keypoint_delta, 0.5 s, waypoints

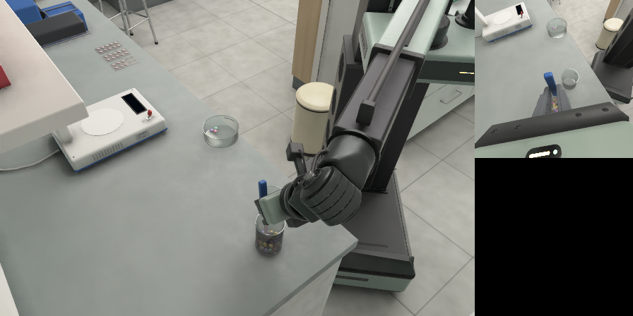R 51 632 477, -29 79 54, 88 0 47, 15. Camera 767, -1 72 69, 100 1 0

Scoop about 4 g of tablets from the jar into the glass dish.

R499502499517504504491504490
